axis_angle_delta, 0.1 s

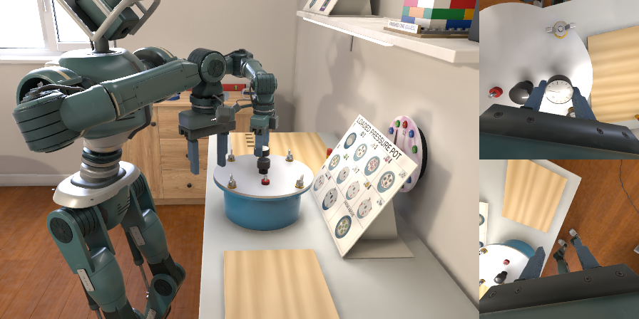R 444 -202 294, 0 0 -100, -51 -86 0, 58. L 432 208 176, 0 0 -100, 1 100 0, 49. Base. Camera 787 -902 635, -33 86 -39, 93 37 1

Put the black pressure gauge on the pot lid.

right position: 0.0 0.0 0.0
left position: -0.2 -0.1 -0.2; rotation: 0.01 0.02 -1.00 27.0; gripper: 4.3
base: 0.0 0.0 0.0
